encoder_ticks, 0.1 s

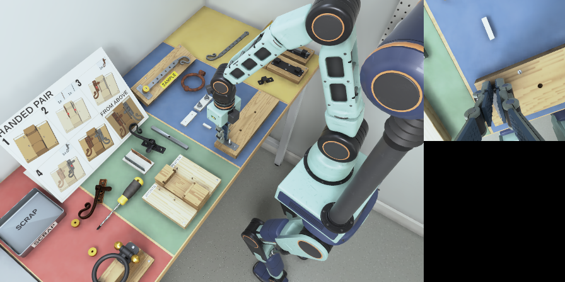R joints -10 15 7 131 -3 34 21, 364 102 43, 0 0 -100, -2 -100 0, 8. Torso joints 363. Base. Camera -68 633 1045, 37 -41 -83, -74 -67 -1
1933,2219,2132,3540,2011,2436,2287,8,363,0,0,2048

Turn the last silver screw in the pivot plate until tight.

1878,2216,2068,3543,2042,2433,2567,0,363,0,0,2048
